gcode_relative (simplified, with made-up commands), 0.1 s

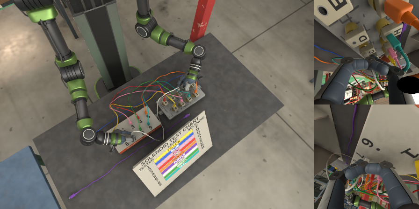R 593 -117 894, -3 62 -78, -74 -54 -40, 0, tips 0 -14 146, 12 -21 98, -12 6 142. L 473 259 901, 10 -57 -81, 90 -30 32, 0, tips 0 15 146, 12 22 98, -12 -6 143. Base. Camera 881 -116 1979, -33 18 -93, 46 89 1

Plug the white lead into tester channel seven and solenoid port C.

T2 G91 G1 X0.0 Y0.0 Z0.0 A0.0 B0.0 C0.0 S1.7
T2 M100 (thumb) 0.0 5.0 0.0
T2 M100 (middle) 0.0 -3.0 0.0
